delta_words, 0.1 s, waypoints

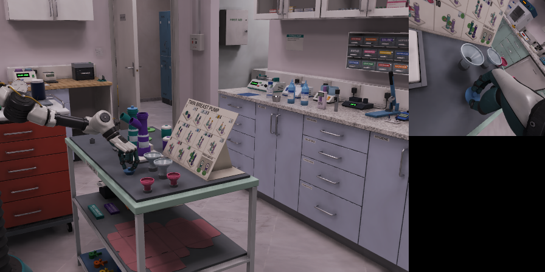R -317 568 1632, 0 100 0, 97 0 -25, 21, tips 15 28 125, 24 62 126, 6 64 126, -10 40 66, -21 39 60. Base. Camera 613, 0 26 97, 100 0 0

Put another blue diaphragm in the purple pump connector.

R right 1 down 1 tipaway 0 close 11t500506500i500495500m500494500r500501500l500501499 B500501500
